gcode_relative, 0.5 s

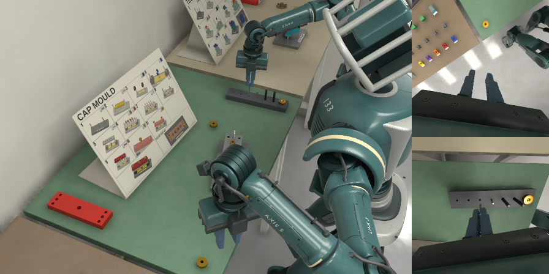R 442 -331 91, 0 0 -100, -97 -25 0, 4. L 220 479 301, 0 0 -100, -72 -70 0, 24. Base. Camera 61 967 1046, 29 -68 -68, -92 -40 1

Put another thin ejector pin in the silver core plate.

T1 G91 G1 X-18.0 Y100.7 Z39.5 A0.0 B0.0 C0.0 S0.0
